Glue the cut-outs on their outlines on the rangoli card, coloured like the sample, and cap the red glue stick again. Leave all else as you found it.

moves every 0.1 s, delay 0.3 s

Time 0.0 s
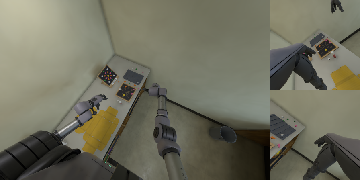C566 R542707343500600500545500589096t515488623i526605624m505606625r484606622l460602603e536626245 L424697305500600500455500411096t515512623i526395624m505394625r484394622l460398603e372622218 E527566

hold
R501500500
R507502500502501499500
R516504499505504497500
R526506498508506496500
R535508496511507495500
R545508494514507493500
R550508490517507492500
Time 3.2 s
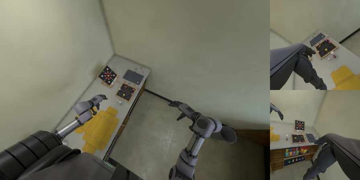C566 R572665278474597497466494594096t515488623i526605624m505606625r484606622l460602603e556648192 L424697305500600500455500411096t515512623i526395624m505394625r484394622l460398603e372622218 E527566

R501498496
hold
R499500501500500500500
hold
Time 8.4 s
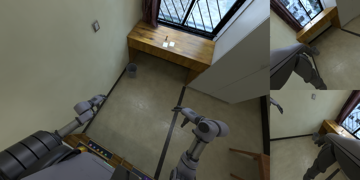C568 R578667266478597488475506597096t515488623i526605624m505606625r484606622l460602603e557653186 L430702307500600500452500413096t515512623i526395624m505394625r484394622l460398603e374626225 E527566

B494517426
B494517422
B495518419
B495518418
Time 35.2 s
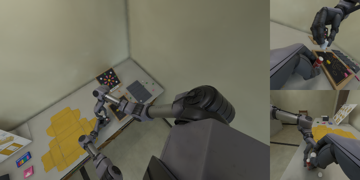C564 R437688280526582449411500455013t516532624i522561625m505559625r488543556l472541551e514640276 L442709272576547545551500414016t514471624i521443626m505439625r488457556l472460551e474643194 E440565

R485511520500527501500 L490494494t501508500i501487499m500489500r500502506l500501504
R488518517500524500500m500490495 L484490490t501508500i501487499m500488500r500503507l500501505
R492526511500516500500 L478486486t501509500i501488500m500489500r500501505l500501505
R495531506501508500500 L475482482499499502500t500508500i501491500m500491500r500500504l500501504
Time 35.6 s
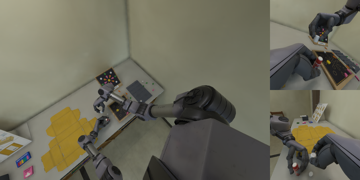C564 R429690289502582443400500496014t516532624i522561625m505559625r488543556l472541551e519643275 L441708272576547545551500414024t514475624i522437626m505434625r488458558l472461552e473643193 E440565

R498534503501504500500 L475477472496497505500t500505500m500495500l500501503
R500532500 L479472463493495508500m500499500
R501528499t501516495i500493498 L483468455491494510500l500500501
R500521499 L484467454490493511500
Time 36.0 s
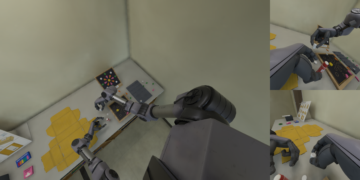C564 R425701294491582443401500516014t515532624i522561625m505559625r488543556l472541551e519643276 L432701265575549545552500414048t515485624i523422625m505421625r489460565l473462558e473645186 E440565

R499513500 L483467454490493512500
R500508500t500510497i500496499m500493497 L485469458491494511500
R500504500 L491480473494496507500
L496492489
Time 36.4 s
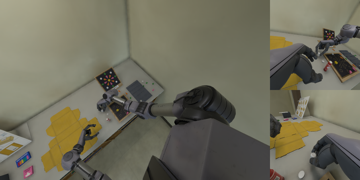C564 R425712294491582443401500517014t515532624i522561625m505559625r488543556l472541551e516641279 L423689247561566544560497420050t515486624i523421625m505421625r489459566l473462559e482650170 E440565

R501501501t500513496i500495498m500492496
Rt500515496i500494498 L500500500500500500500
Rt500516495i500493498m500491496
hold
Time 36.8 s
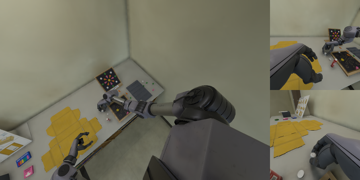C565 R425713294490582443401500517014t516531624i522562625m505559625r488543556l472541551e516641279 L420682237553574542564497423050t515486624i523421625m505421625r489459566l473462559e483650164 E440565

hold
Rt500508498i500497499m500495498 L493486481495497505500
R501500500t500499500i500500499m500500499 L486473461491494510500
Ri500501500m500501500 L483467452489493512500
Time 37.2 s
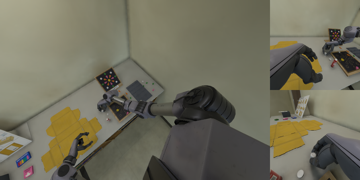C564 R425713294490582443401500517014t516531624i522561625m505559625r488543556l472541551e516641279 L420682237553574541564497423050t515486624i523421625m505421625r489459566l473462559e483650164 E440565

Rt500499500i500501500 L484467454490493512500
Ri500501500m500501500 L485469458490494512500
R500499500t500499500i500501500m500501500 L486472461491494511500
R500498499t500495500i500505500m500506500 L489479470493495508500
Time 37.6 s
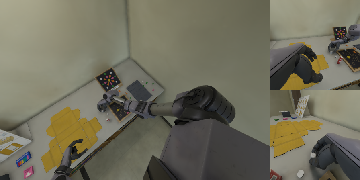C564 R426713294491582443401500517017t516529624i522563625m505560625r488543556l472541551e516641279 L414671221539585535571497430050t515486624i523421625m505421625r489459566l473462559e482647147 E440565

R500495500t500491500i501509501m500512500r500498505l500498504 L493485480496497505500
R501488501t500490500i501512501m500514500r500497506l500499504 L497493491498499502500
R504481504501500500500t499489500i501513500m500513500r500498508l500499504
R516478515504502499500i501509500m500508500r500499506l500499504
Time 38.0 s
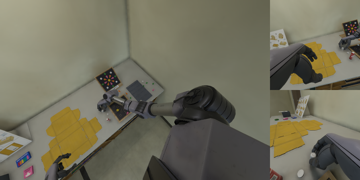C564 R426712293491582443401500517023t516527624i522566625m505564625r488543556l472541551e517641279 L408661206523593527577499436050t515486624i523421625m505421625r489459566l473462559e479640131 E440565

R528480527507504498500i500504500l500499504
R537486535510505498500t500498500m500502500l500499503
R541490540511505498500r500500501l500499502
R543493542511506497500
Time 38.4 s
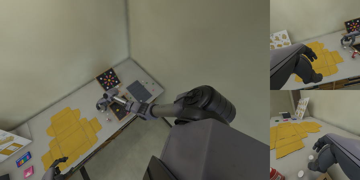C564 R430705298490584447402500519049t515515624i523580625m505578625r489540565l473539557e525645276 L407660205522594526577500436050t515486624i523421625m505421625r489459566l473462559e478640130 E440565

R542495541511506496500 L500500500
R542497540511506496500
R542498540511505497500
R542500541511505496500
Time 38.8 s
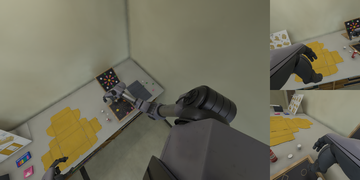C564 R447701315489592462404500527051t515514624i523580625m505580625r489540566l473538559e541649280 L407660205523594526577500436050t515486624i523421625m505421625r489459566l473462559e478640130 E440565

R541502541511506496500
R541504541511506496500
R542506541511506495500
R540507539510506495500
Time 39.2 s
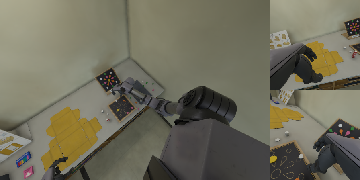C564 R465700333492597478406500535051t515514624i523580625m505580625r489540566l473538559e556649287 L407660205523594526577500436050t515486624i523421625m505421625r489459566l473462559e478640130 E440565

R535506534509505496500
R527505526508504496500
R518504517505502497500
R508503508502501499500
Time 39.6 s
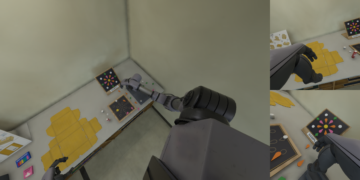C564 R482703351497600493410500543051t515514624i523580625m505580625r489540566l473538559e569646294 L407660205523594526577500436050t515486624i523421625m505421625r489459566l473462559e478640130 E440565

hold
hold
hold
hold
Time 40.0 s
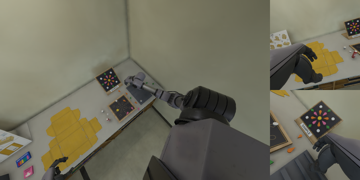C564 R489704357500600499411500545051t515514624i523580625m505580625r489540566l473538559e572645296 L407660205522594526577500436050t515486624i523421625m505421625r489459566l473462559e478640130 E440565

hold
Rt500497501i500504501m500495499
Rt500490501i501512502m500483489
Rt500481500i502520500m500469471
Rt500478498i502520498m500470458
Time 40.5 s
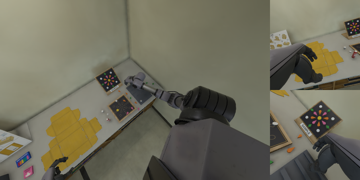C564 R488704357500600499411500545052t515513625i524581626m505579625r489540566l473538559e572645296 L407660205522594526577500436050t515486624i523421625m505421625r489459566l473462559e478640130 E440565

Rm500484464
Rm500494479
Rm500499492
Rm500499496
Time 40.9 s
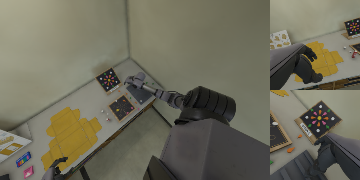C564 R488704357500600499411500545069t515490624i526604625m505545583r489540566l473538559e572645296 L407660205522594526577500436050t515486624i523421625m505421625r489459566l473462559e478640130 E440565

B500501500
B503507498
R500500500 B507518496
B512531492
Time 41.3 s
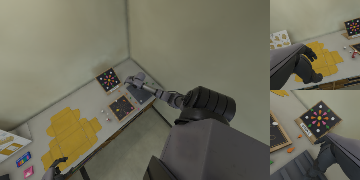C564 R488704357500600499411500545071t515488623i526605625m505543575r489540566l473538559e572645296 L407660205522594526577500436050t515486624i523421625m505421625r489459566l473462559e478640130 E440565

B516543490
B520551488
B522557486
B523560485
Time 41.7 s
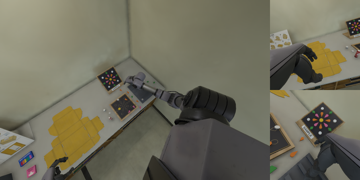C564 R484706358500600499412500547071t515488623i526605625m505543574r489540566l473538559e567647295 L400662207523594526576500435050t515486624i523421625m505421625r489459566l473462559e470642131 E440565

B523558486
B521553487
B518547488
B514536491
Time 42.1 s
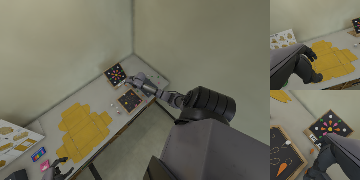C565 R483706356500600499411500546071t515488623i526605625m505543574r489540566l473538559e566647294 L400662204523594526576499435050t515486624i523421625m505421625r489459566l473462559e470642129 E440565

B510524494
B504511497
hold
hold
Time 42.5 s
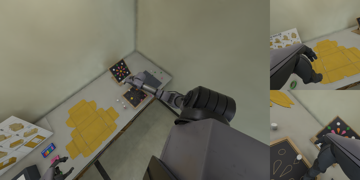C564 R485704362500600499411500546071t515488623i526605625m505543574r489540566l473538559e569644300 L403659210523594526577499436050t515486624i523421625m505421625r489459566l473462559e474639135 E440565

hold
hold
hold
hold
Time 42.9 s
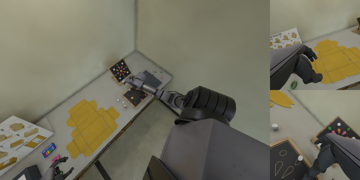C565 R486705360500600500411500545071t515488623i526605625m505543574r489540566l473538559e570646299 L406661207522594526577499436050t515486624i523421625m505421625r489459566l473462559e477641133 E440565

hold
R502500502i500499500
R505500503t500503501i499496501
R508501505t500507501i499493501
R509501507t500510501i499491501
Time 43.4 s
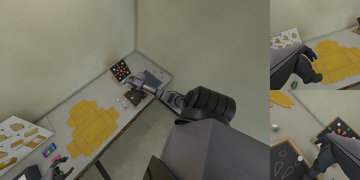C565 R486705360500600499411500545071t515488623i526605625m505543574r489540566l473538559e570646299 L406661207522594526577500436050t515486624i523421625m505421625r489459566l473462559e477641133 E440565

R511501508t500511500i499490500
R513502509t500510497i499490496
R516503511t500511492i499490492
R518504513t500511488i499490488
